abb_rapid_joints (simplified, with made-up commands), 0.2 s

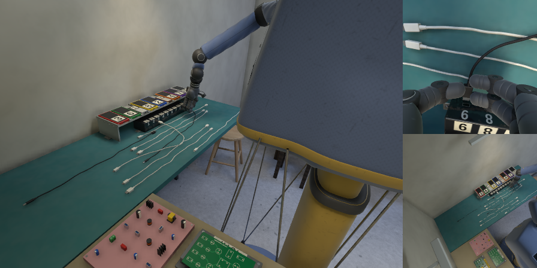R joints 88 61 -122 103 -49 -19 36, 707 -491 33, 22 -7 -97, -2 100 -7, 6, tips 0 -19 160, 15 8 161, -15 11 163. Torso joints 848. Base. Camera -7 686 629, 40 -77 -49, -87 -49 5
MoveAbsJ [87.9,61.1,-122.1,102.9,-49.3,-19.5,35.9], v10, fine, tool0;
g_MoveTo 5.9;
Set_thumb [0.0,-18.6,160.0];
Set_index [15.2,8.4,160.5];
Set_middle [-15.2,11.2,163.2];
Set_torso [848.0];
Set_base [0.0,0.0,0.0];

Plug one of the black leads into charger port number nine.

MoveAbsJ [87.7,61.4,-121.7,102.1,-48.0,-18.0,33.7], v40, fine, tool0;
g_MoveTo 0.0;
Set_thumb [0.0,-7.5,153.9];
Set_index [15.2,1.5,156.4];
Set_middle [-15.2,-1.7,156.0];
